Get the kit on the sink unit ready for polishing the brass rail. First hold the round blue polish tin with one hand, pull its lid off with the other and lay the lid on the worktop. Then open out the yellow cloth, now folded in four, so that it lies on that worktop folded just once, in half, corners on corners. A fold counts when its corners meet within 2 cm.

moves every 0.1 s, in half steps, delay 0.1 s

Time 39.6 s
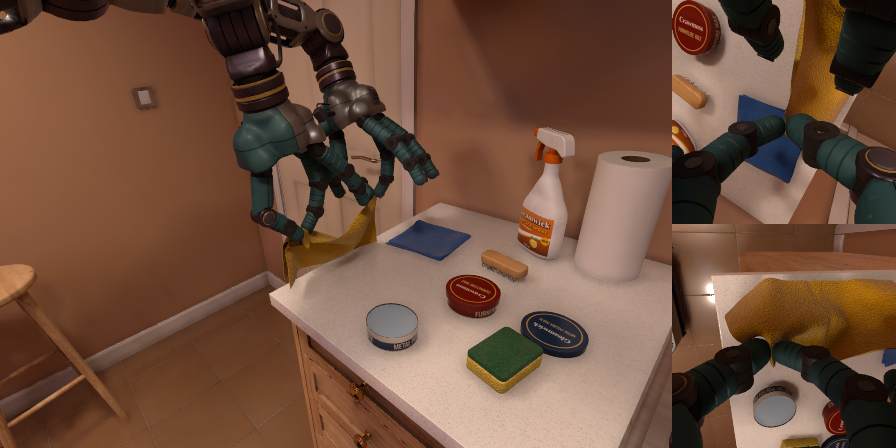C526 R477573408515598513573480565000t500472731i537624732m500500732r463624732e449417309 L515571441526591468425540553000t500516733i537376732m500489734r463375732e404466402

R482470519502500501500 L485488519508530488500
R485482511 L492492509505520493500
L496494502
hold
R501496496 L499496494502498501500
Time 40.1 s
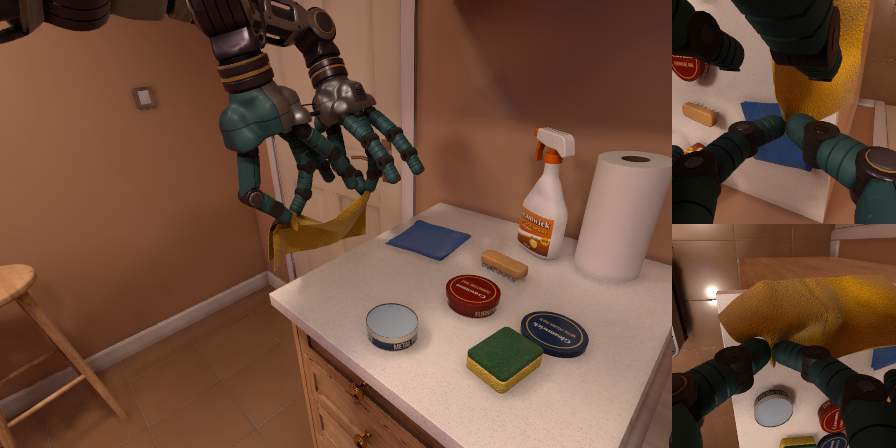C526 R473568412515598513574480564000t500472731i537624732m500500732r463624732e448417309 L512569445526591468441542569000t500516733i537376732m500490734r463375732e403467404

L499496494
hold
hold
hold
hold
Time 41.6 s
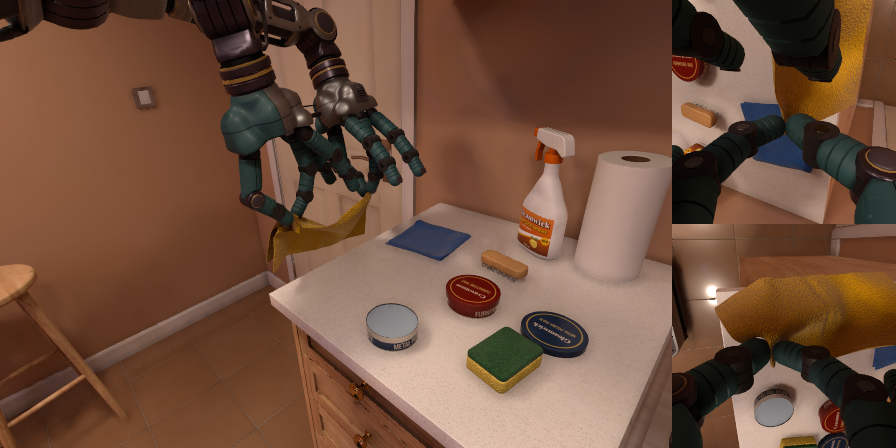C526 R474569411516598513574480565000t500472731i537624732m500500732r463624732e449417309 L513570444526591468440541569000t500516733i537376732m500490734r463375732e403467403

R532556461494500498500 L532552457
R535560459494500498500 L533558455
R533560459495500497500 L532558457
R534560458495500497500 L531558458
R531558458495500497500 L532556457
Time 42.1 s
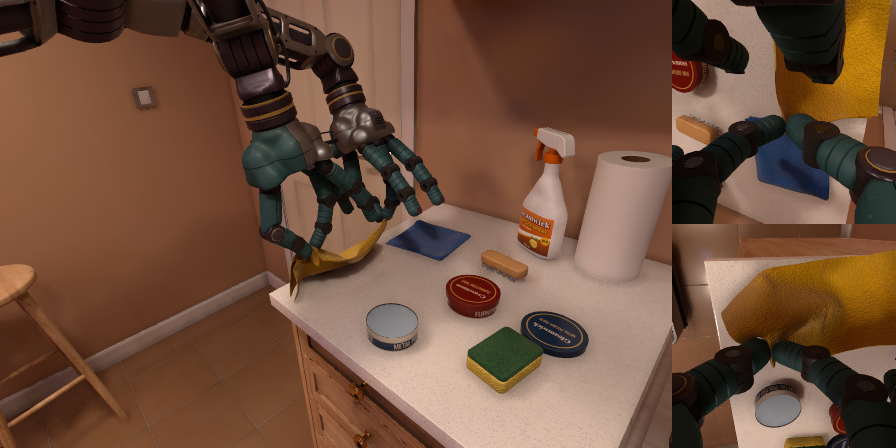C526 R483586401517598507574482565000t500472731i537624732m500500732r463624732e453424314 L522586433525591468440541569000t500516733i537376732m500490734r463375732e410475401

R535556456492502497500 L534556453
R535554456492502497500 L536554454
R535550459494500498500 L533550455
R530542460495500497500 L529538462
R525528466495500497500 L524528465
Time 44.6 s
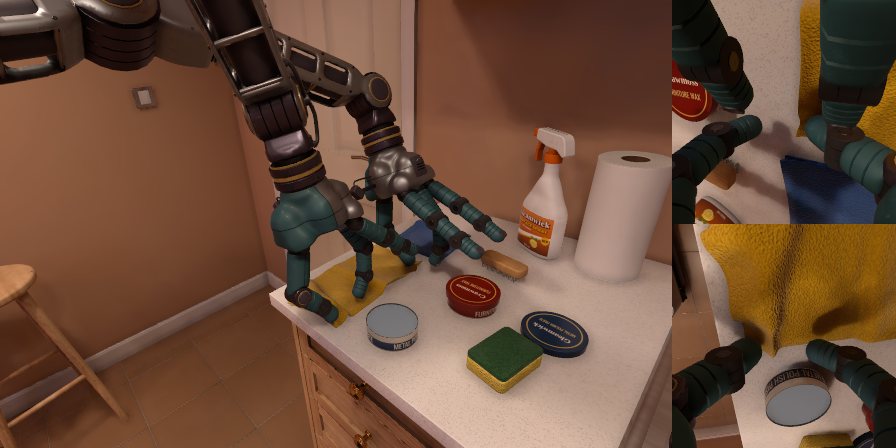C526 R494603383521598499574485566045t500462732i537664707m500535734r463664707e455429316 L538602414526591469440541569047t500541731i537339710m500465735r463336707e422482394

R499446497 L496452495501500496500
R488436507 L484434509503500495500t500497501
R479424520 L470422526505500493500t500489499
R470422533500500500500e495482487 L457418545506498492500t500488498
R463424540 L448422554505498493500t500491498
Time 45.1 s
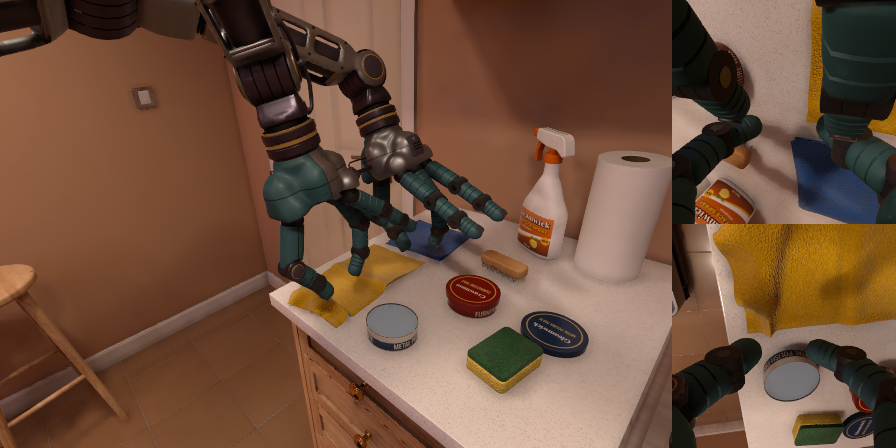C526 R492587386521598499574485566045t500462732i537664707m500535734r463664706e453420310 L535588418530591472441541570051t500544733i537339710m500465735r463336707e412466397

R465436537 L454434549503498495500
R472450530 L464448536502500497500
R485472514 L479468520
R497488505 L494484505500500500500
R501496498
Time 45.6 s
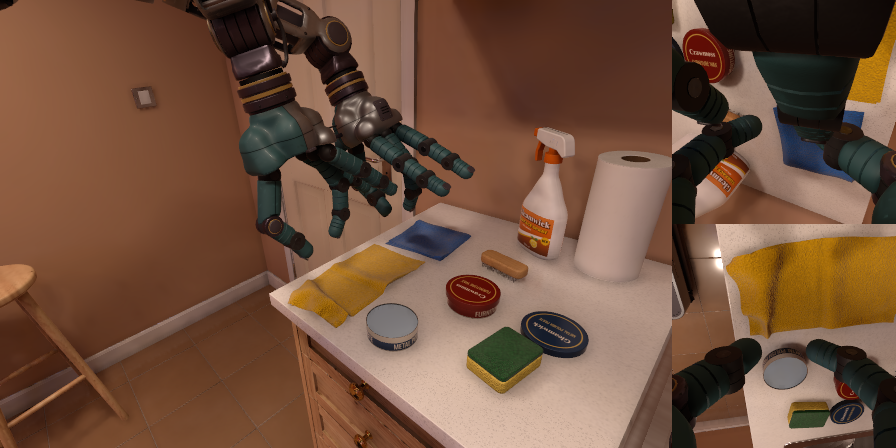C526 R485575393521598499574485566045t500462732i537664707m500535734r463664706e450418309 L526575428534591475442541571045t500538732i537339710m500465735r463336707e402457401

hold
L498496496
R498496496
hold
R498496496 L497496498
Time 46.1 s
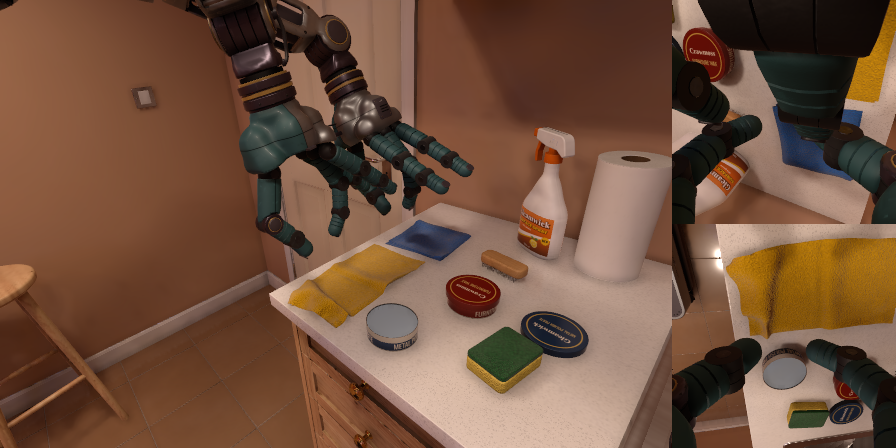C526 R485575393520598499574485566045t500462732i537664707m500535734r463664706e450418309 L526575428534591475442541570045t500538732i537339710m500465735r463336707e402457401

hold
hold
hold
R501500496 L502498494
R507514490503500499500 L509512484499500502500
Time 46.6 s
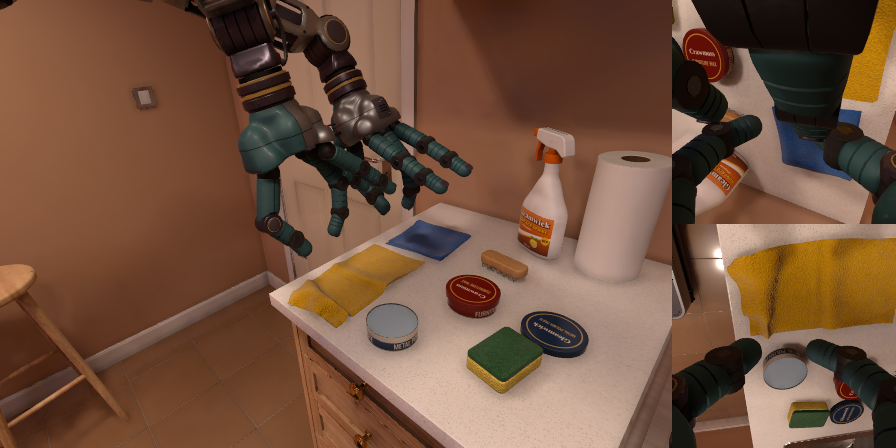C526 R485575393521598499574485566045t500462732i537664707m500535734r463664706e450418309 L525575428534591475442541570045t500538732i537339710m500465735r463336707e402457401

R516534484505498496500 L518530474498500503500
R527558475509498494500 L530550460497502505500
R533572469512498493500 L538562451495502507500
R534580465512500493500 L537572450495500507500
R529578469511500495500 L533572455498500506500
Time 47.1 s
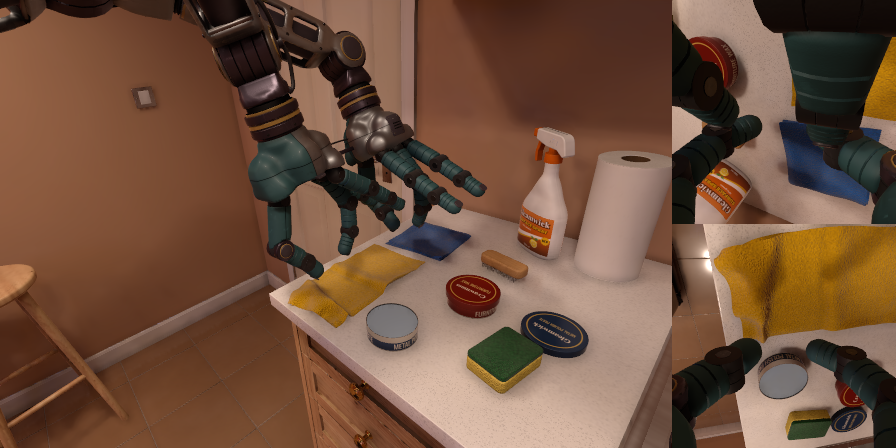C526 R491588389524597505573479565045t500462732i537664707m500535734r463664706e450421312 L532587420530591471441541570045t500538732i537339710m500465735r463336707e413469397

R516572480 L518568471
R508558488504498498500 L509558484
R501538496 L501538496
R499518497 L498516499
hold
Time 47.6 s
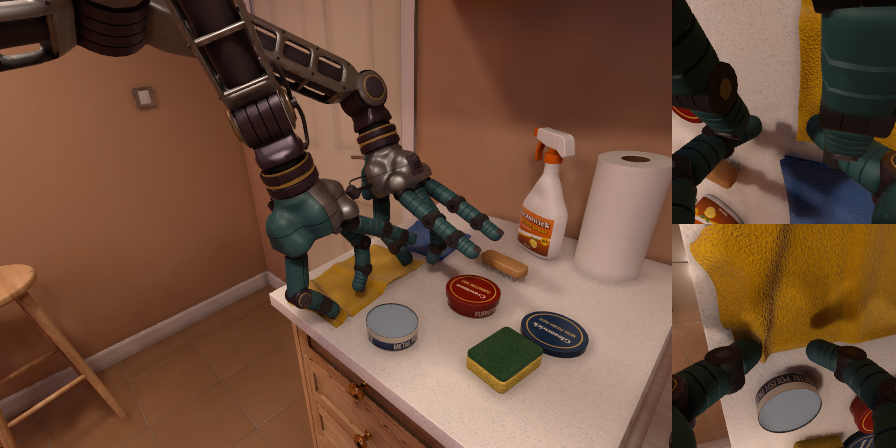C526 R494604386526596509572475565045t500462732i537664707m500535734r463664706e449427318 L536602415527592470440540569044t500537732i537339710m500465735r463336707e418478396

L498502496
R501502498t500499501
Lt500502501
Rt500498501 L501500496t500503501
R506500492 L507500493
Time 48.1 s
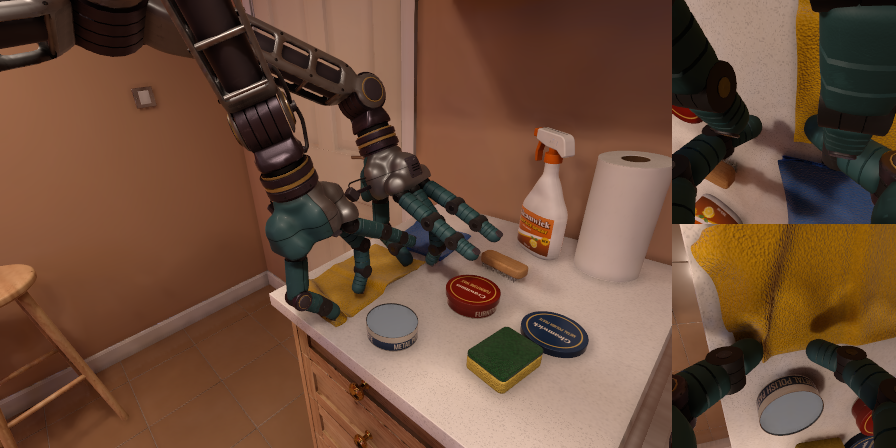C526 R494604386526596508572475565043t500464731i537664707m500535734r463664706e449428318 L536602415528592471440540570042t500536731i537339710m500465735r463336707e418478396

R509500487t500497502 L516500491
R515502479 L522500489t500504502
R515502474 L526500486
R515502474t500496501 L525502488t500504502
R512502479 L520504489498500499500t500504501
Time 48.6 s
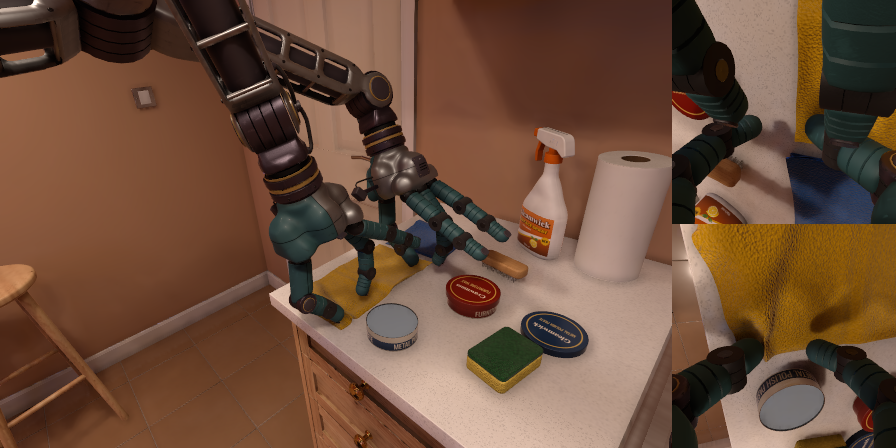C526 R497604382525596509572475565042t500465732i537664707m500535734r463664706e450426317 L540602414527592471440540570044t500537732i537339710m500465735r463336707e423482393

Rt500495501 L510504492
hold
Rt500495502
Rt500495502
R501500496 L499500494
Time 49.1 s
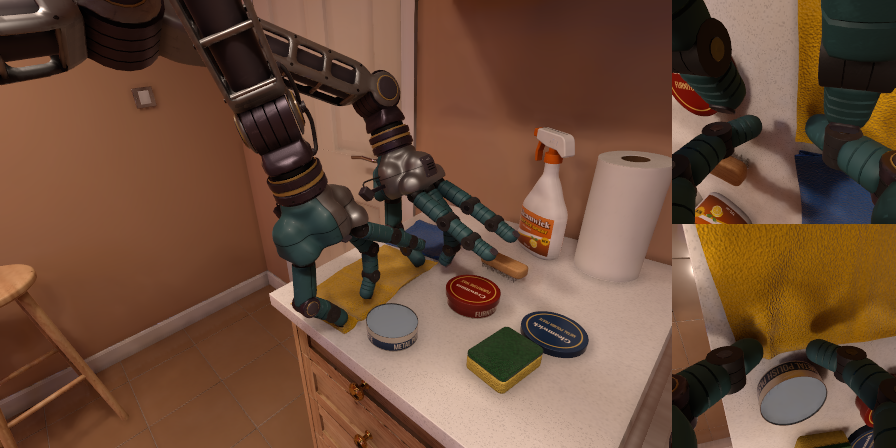C526 R498604381525596509572475565043t500464732i537664707m500535734r463664706e451426316 L542602413527592471440540569044t500537732i537339710m500465735r463336707e424483392

R499486494t500494501 L498486496
R491466496 L496466499499500497500
R471438500499500502500 L482442509502498497500
R449420504495502504500t500502499 L469424517503498495500t500499500
R434414504493502507500t500504499e506464463 L460422523505500493500t500498499
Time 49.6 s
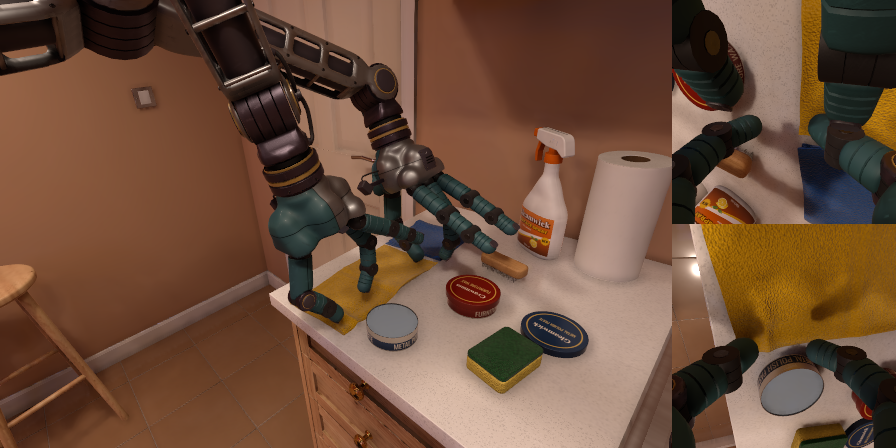C526 R494596381525596509572476565049t500458733i537664707m500535734r463664706e449419311 L540595415529592472440540569047t500540733i537339710m500465735r463336707e418472395

R427418508493500507500e507470466 L459426528505500493500
R429420507492500509500e504474469 L458432529503498495500
R431424509492500509500e500480476 L460434526503498495500t500499500
R445438506493500507500 L468446522502500497500
R462456503495500507500 L478462514501500498500
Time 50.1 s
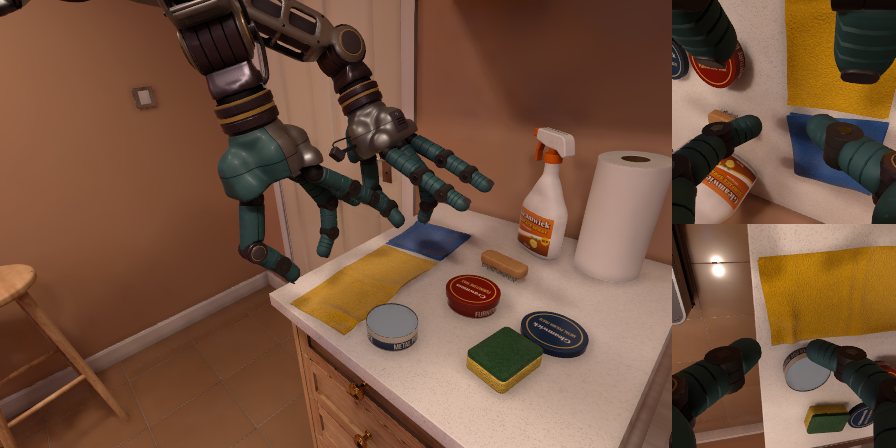C526 R476576383520598503574483566045t500462732i537664707m500535734r463664706e446410302 L530577422535591477442540570045t500538732i537339710m500465735r463336707e404455399

R481476499497500505500 L489480505
hold
hold
hold
hold
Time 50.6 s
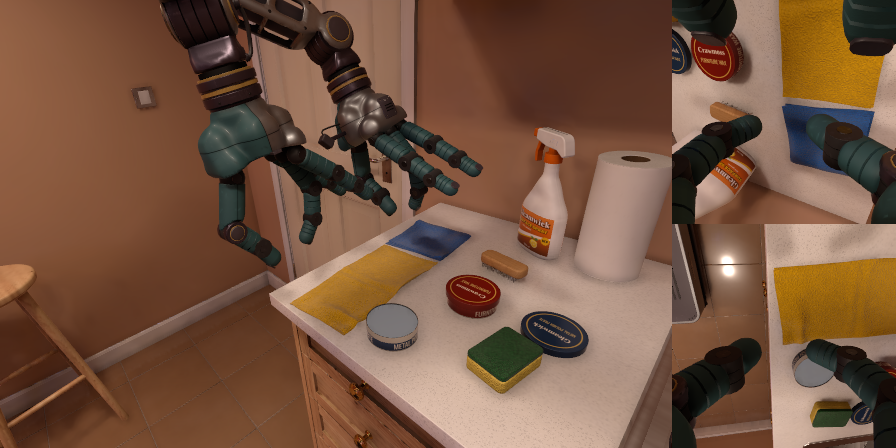C526 R473572383518598501574486566045t500462732i537664707m500535734r463664706e446409301 L528574424536591477442541570044t500538732i537339710m500465735r463336707e402454399

hold
hold
L502496497
hold
hold
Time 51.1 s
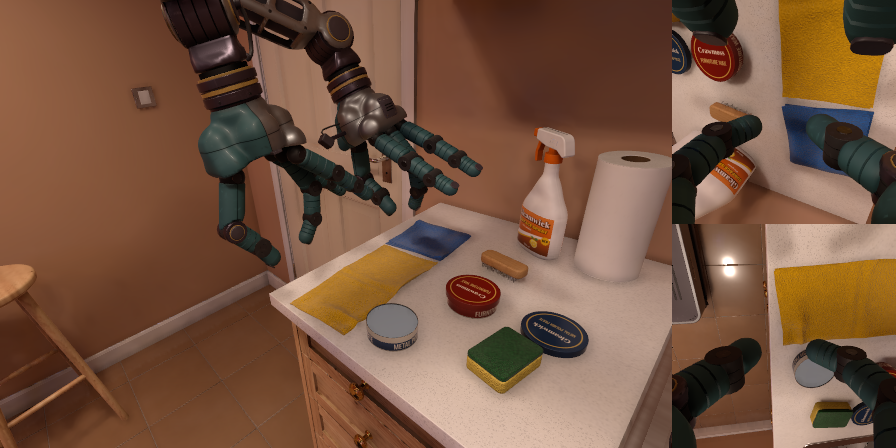C526 R473572383517598501574486566045t500462732i537664707m500535734r463664706e446409301 L529574424535591477442541570044t500538732i537339710m500465735r463336707e403454399

hold
hold
hold
hold
hold
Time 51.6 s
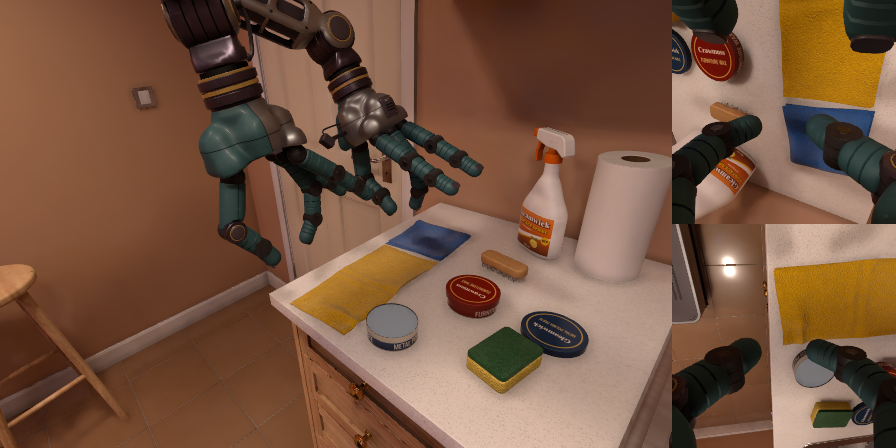C526 R473572383517598501574486566045t500462732i537664707m500535734r463664706e446409301 L529574424535591477442541570044t500538732i537339710m500465735r463336707e403454399

hold
hold
hold
hold
hold
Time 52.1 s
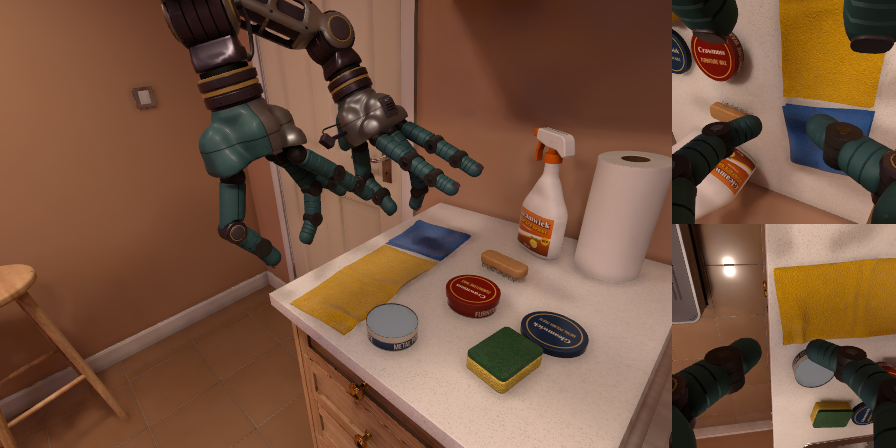C526 R473572383517598501574486566045t500462732i537664707m500535734r463664706e446409301 L529574424535591477442541570044t500538732i537339710m500465735r463336707e403454399

hold
hold
hold
hold
hold
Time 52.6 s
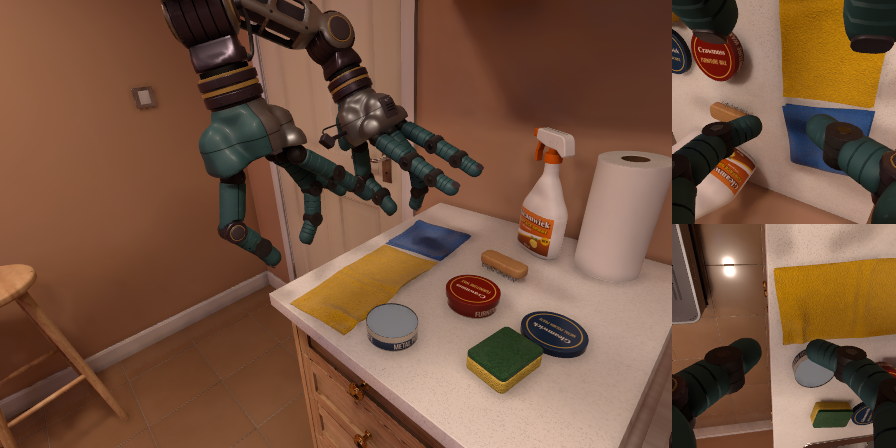C526 R473572383517598501574486566045t500462732i537664707m500535734r463664706e446409301 L529574424535591477442541570044t500538732i537339710m500465735r463336707e403454399

done
